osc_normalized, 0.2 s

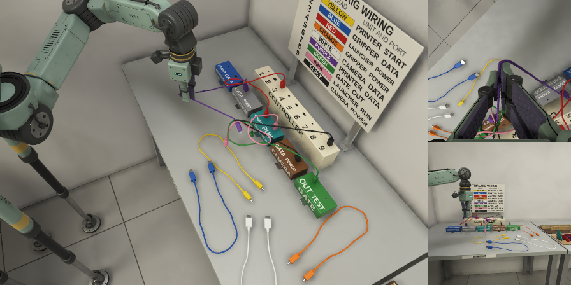R 660 -21 214, 1 0 -100, 56 83 0, 2. Base. Camera 523 -655 896, 19 54 -82, 94 -33 0

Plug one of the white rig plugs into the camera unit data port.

[0.013, -0.013, -0.003, 0.000, 0.000, 0.000, 1.00, 0.000, 0.000, 0.000]
